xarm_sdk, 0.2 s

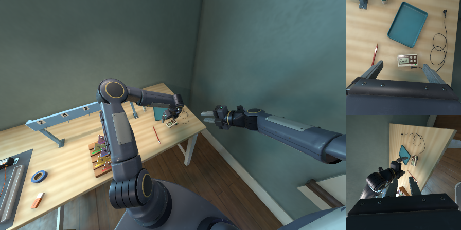R 492 64 262, 21 82 -53, -7 -53 -85, 31. L 525 293 106, 21 30 -93, 85 -52 2, 110. Camera 45 36 718, 61 30 -73, 44 -90 0
right.set_servo_cartesian([491.6, 64.2, 261.6, -122.1, -2.9, -12.5])
right.set_gripper_position(237)
left.set_servo_cartesian([525.1, 293.1, 105.7, 178.6, -21.7, 58.9])
left.set_gripper_position(850)

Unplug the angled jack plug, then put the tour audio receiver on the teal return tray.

right.set_servo_cartesian([497.5, 75.3, 264.9, -123.8, -10.4, -10.3])
left.set_servo_cartesian([538.9, 282.5, 80.7, 179.7, -21.1, 63.5])
